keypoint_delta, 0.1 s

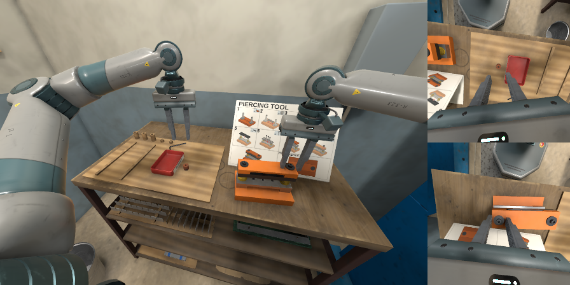R 258 327 355, 0 100 0, -97 0 24, 40. L -124 279 464, 0 100 0, -100 0 -6, 42. Base. Head 22 33. Camera 463, 0 55 83, 100 0 0

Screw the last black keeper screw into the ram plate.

R499501501499499533502499465 L500500500 B500500500 E499500
